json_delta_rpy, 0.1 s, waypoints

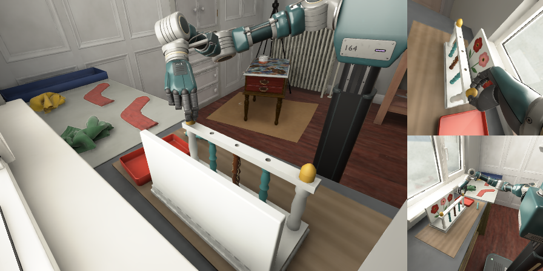R 606 -259 214, 0 0 -100, 60 80 0, 18, tips 16 31 124, 24 63 125, 6 64 124, -9 41 57, -21 41 52. Base. Camera 952 134 484, -59 -59 -55, -68 73 -5

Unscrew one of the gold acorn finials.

{"arm": {"position": {"x": 2.4, "y": 0.1, "z": 3.2}, "rotation": {"roll": 0.3, "pitch": -0.7, "yaw": 38.8}, "grip": 0.04, "thumb": {"thumb_x": -0.9, "thumb_y": 18.3, "thumb_z": -6.0}, "index": {"index_x": -1.1, "index_y": -8.3, "index_z": -2.6}, "middle": {"middle_x": 0.5, "middle_y": -6.0, "middle_z": -2.4}, "ring": {"ring_x": 0.0, "ring_y": 0.1, "ring_z": -0.1}, "little": {"little_x": 0.3, "little_y": 0.0, "little_z": -0.1}}, "base": {"forward": -0.1, "left": -0.6, "turn_left": 0.0}}
